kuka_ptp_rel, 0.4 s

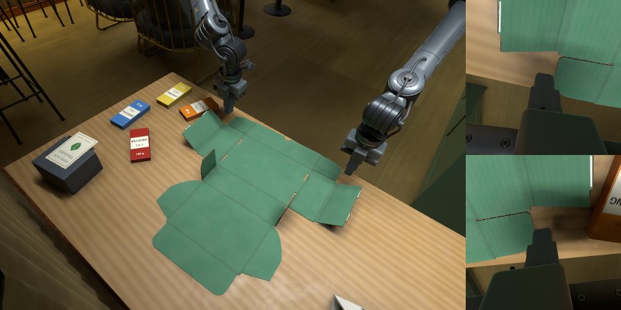R joints 0 44 -65 99 -30 -54 97, 167 -201 46, 0 0 -100, 0 -100 0, 0. L joints -37 6 -8 101 1 -64 9, 167 225 48, 0 0 -100, 0 -100 0, 0. Torso joints 671. Base. Camera 775 205 678, -55 -34 -77, -57 82 5

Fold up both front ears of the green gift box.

R: PTP_REL {A1 0.21, A2 -0.62, A3 -0.70, A4 -1.55, A5 1.42, A6 0.73, A7 -1.09}
R: GRIP(0.1)
L: PTP_REL {A1 0.57, A2 -0.05, A3 -0.20, A4 -1.71, A5 0.16, A6 1.15, A7 -0.01}
